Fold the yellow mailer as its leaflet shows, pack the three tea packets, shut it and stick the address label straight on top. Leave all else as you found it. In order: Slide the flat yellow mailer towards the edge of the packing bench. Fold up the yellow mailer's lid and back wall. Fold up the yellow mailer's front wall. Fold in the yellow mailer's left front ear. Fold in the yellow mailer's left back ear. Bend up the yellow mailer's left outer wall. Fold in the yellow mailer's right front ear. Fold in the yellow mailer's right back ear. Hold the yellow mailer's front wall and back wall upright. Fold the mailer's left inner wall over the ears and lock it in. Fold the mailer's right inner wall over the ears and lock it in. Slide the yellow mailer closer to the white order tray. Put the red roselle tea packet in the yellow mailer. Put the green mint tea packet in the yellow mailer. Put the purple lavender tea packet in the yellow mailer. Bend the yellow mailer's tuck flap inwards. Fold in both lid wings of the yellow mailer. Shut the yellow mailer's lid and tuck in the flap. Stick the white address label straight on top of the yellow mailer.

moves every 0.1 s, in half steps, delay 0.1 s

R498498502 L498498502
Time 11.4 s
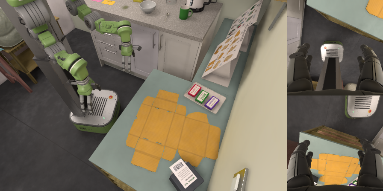C554 R423687381500600500515500599126t518426647i518574647m482574647r482426647e375652435 L466702466500600500485500401126t518574647i518426647m482426647r482574647e410655516

B502496495
B507487482
B513474465
R501504492 B519463449
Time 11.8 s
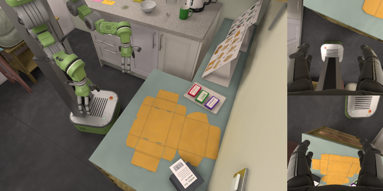C554 R420686377500600499518501598126t518426647i518574647m482574647r482426647e375652432 L466702461500600499482499402126t518574647i518426647m482426647r482574647e411655513

B522454438
B524450432
B524450433
B522455439
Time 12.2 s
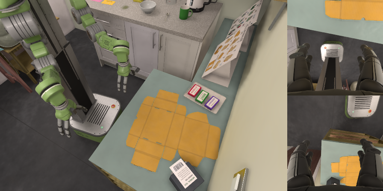C554 R404688344500600500536500593126t518426647i518574647m482574647r482426647e369652411 L464703418500600500464500407126t518574647i518426647m482426647r482574647e418655484

B517464451
B512475465
B506488483
hold
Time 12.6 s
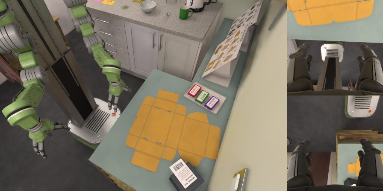C554 R388688324500600501547499588126t518426647i518574647m482574647r482426647e361652393 L457702390500600501453501412126t518574647i518426647m482426647r482574647e421655459

hold
hold
hold
hold
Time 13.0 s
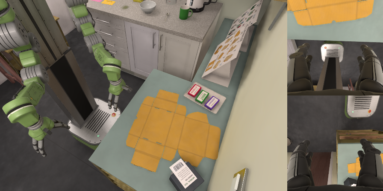C554 R388687327500600500547500588126t518426647i518574647m482574647r482426647e361652392 L457702392500600500453500412126t518574647i518426647m482426647r482574647e421655457

hold
hold
hold
hold
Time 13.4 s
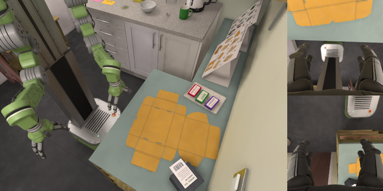C554 R388688325500600500548500588126t518426647i518574647m482574647r482426647e361652392 L457702390500600501452500412126t518574647i518426647m482426647r482574647e421655457

hold
R460498460483500526500t500504500i500496500m500496500r500504500 L583488515499478466500t500495500i500505500m500505500r500495500
R424496414464500553500t500510500i500490500m500490500r500510500 L664474527499456432500t500490500i500510500m500510500r500490500
R417480391453498562500t500512500i500488500m500488500r500511500 L697450536494448417500t500488500i500512500m500512500r500488500
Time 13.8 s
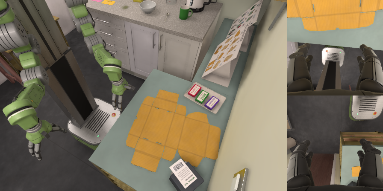C554 R382687320488599493547512588126t518429647i518571647m482571647r482429647e361653391 L469701393515599501462507408126t518571647i518429647m482429647r482571647e421655457

R427460390451494561500t500510500i500489500m500489500r500511500 L691432540490452417500t500490500i500511500m500511500r500489500
R443436392448492561500t500507500i500489500m500489500r500511500 L677408542487458414500t500493500i500511500m500511500r500489500
R459418393444488559500t500505500i500489500m500489500r500511500 L662388543483464414500t500495500i500511500m500511500r500489500
R483402396442484554500t500505500i500489500m500489500r500511500 L639372536481472416500t500495500i500511500m500511500r500489500
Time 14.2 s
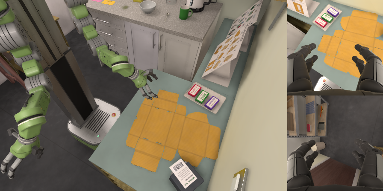C554 R368678295450577460528558577099t518442647i518556647m482556647r482443647e366658384 L509685400566575508501511401099t518558647i518444647m482444647r482556647e425659457

R504390400442480552500t500506500i500489500m500489500r500511500 L622364531479480415500t500494500i500511500m500511500r500489500
R532380405443474550500t500507500i500489500m500489500r500511500 L600358520478490417500t500493500i500511500m500511500r500489500
R553376413445468549500t500508500i500489500m500489500r500511500 L583356511478500421500t500492500i500511500m500511500r500489500
R580374426445464547500t500509500i500489500m500489500r500511500 L564354501479508426500t500491500i500512500m500512500r500488500
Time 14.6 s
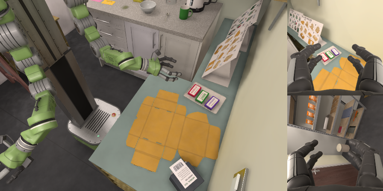C554 R370654273438534429492587549078t518449647i518543647m482543647r482456647e371662379 L534656405595529510514490401078t518551647i518457647m482457647r482543647e428662457

R601378438447460543500t500509500i500488500m500488500r500512500 L545364491483516432500t500491500i500512500m500512500r500488500
R624384452451456543500t500509500i500488500m500488500r500512500 L528374479486524438500t500491500i500512500m500512500r500488500
R640392464456452542500t500509500i500487500m500487500r500513500 L515386469490532443500t500491500i500512500m500512500r500488500
R661404478459446542500t500512500i500494500m500494500r500506500 L504402460495538451500t500488500i500506500m500506500r500494500
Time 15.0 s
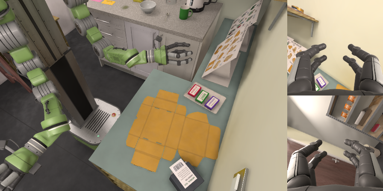C554 R393628260458489410456589510053t518460647i518530647m482530647r482470647e376663375 L543627401599484497493477403053t518540647i518470647m482470647r482530647e432663457

R676418492463444542500t500512499i500494499m500494499r500506499 L495422451500540460500t500488500i500506500m500506500r500494500
R686436507467442543500t500513499 L492444445505544468500t500487500
R693454520473440544500t500508498i500485496m500485496r500515496 L490466441510546477500t500492498i500515496m500515496r500485496
R698478534479438546500t500501500i500499500m500499500r500501500 L490490443517546488500t500498500i500501500m500501500r500499500
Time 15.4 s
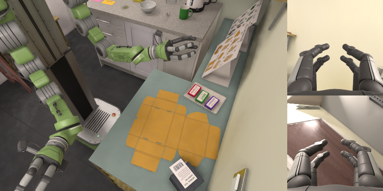C554 R431612258501460408436570469031t518475646i518522646m482522646r482477646e382662372 L543612390587460470461483410031t518525647i518478647m482478647r482522647e435664458

R694496546483440547500t500502500i500498500m500498500r500502500 L489510447521544496500t500499500i500498500m500498500
R675516554489444545500t500501501i500506502m500506502r500494502 L492530457522538504500
R655528556494450542500r500497501 L497540468523530510500
R641542561498454542500 L500552476526526517500t500499500r500501500
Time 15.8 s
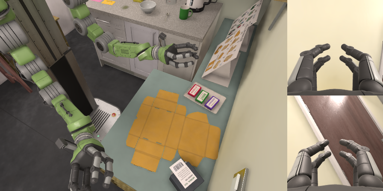C554 R470613267547460422436545438026t518477646i518520646m482520646r482480646e388659370 L541616378574466442437495423028t518523647i518479646m482479646r482521647e436657462

R632556564501456544500 L505566486528522523500
R620564565503458547500e510454499 L510574497527516527500e509408509
R597566558506464543500 L511574507525508527500
R581574553508470543500 L512568515523504527500e510470505
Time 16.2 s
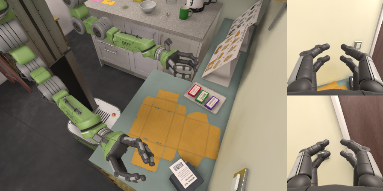C554 R496623280576476439446528421028t518478647i518522647m482522647r482479647e392650370 L543630375569490428428498431028t518522647i518478646m482478646r482522647e436637465

R566572547508474539500e513488495 L514564520521502526500e510494503
R557568550506476539500e513494493 L517570530525496529500e512498503
R558588560509474549500e517494496 L523588551531490535500e512494505
R553602568510472557500 L528602575534480542500e514498505
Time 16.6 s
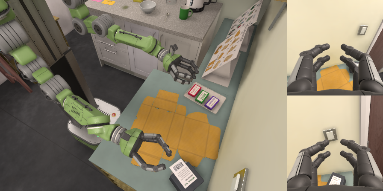C554 R511640290589505454454517413028t518478647i518522647m482522647r482478647e396647369 L546646379568515429428496430028t518522647i518478646m482478646r482522647e438633466

R537616568514476564500 L532606602536470546500e515508508
R518618564513480568500 L531604626535460548500e515522508
R492616557511484571500 L527596648536450546500
R477596544507490565500e537428496 L520576643532448537500e518526504
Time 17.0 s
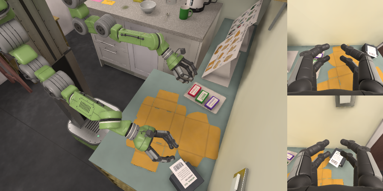C554 R518666304583548471463506407028t518478647i518522647m482522647r482478647e402640368 L553669402570553453448494415028t518522647i518478646m482478646r482522647e440635469

R479550524504496539500e524442496 L509536587520466520500e514522499
Re513476495 L499512532e508512497
hold
hold
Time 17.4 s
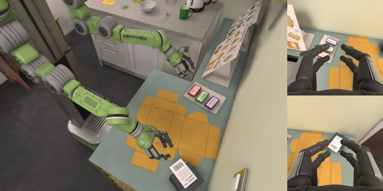C554 R515677308570567474465500406028t518478647i518522647m482522647r482478647e406632368 L555677418570567474466499406028t518522647i518478646m482478646r482522647e442638470

hold
L498500500
L498500500
L496498500
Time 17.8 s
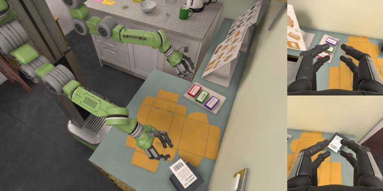C554 R515677308570567474466500406028t518478647i518522647m482522647r482478647e407632368 L555677418570567475466500406028t518522647i518478646m482478646r482522647e442638470

hold
hold
hold
R498500502 L498500502
R498506502e504508498 L498508502e506508497
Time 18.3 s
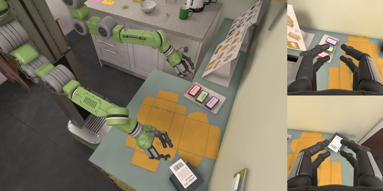C554 R515677308570567474466500406028t518478647i518522647m482522647r482478647e407632368 L554677418570567474466500406028t518522647i518478646m482478646r482522647e441638470

R498516502e504518498 L498518502e506520497
R498528504e504530498 L498530502e504532496
R498538502e504540498 L498538502500500500500e504540496
R498550502e504548496 L498548502e504546496
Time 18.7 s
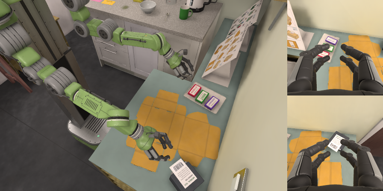C554 R515681308570567474466500406028t518478647i518522647m482522647r482478647e407635368 L554682418570567474466500406028t518522647i518478646m482478646r482522647e442642470

R498558502e504550496 L498556500e504550498
R498554502e504550496 L498554500e504550498
R498546502e504548498 L498548502e504548498
R498544502e504546496 L498544502e504548498
